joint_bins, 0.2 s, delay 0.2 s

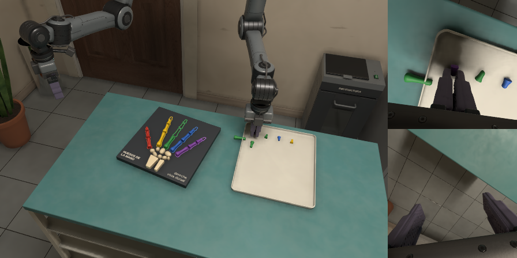R joints 29 3 0 79 9 -108 22, 583 -277 187, 0 1 -100, 52 85 0, 94. L joints -18 -11 31 111 -9 -90 -1, 271 384 29, 0 0 -100, -39 92 0, 8. Torso joints 574. Base. Camera 1099 608 892, -60 -36 -72, -51 86 0

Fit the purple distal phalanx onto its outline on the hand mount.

128 128 128 128 128 128 128 255 127 131 119 136 139 119 151 0 128 128 128 128
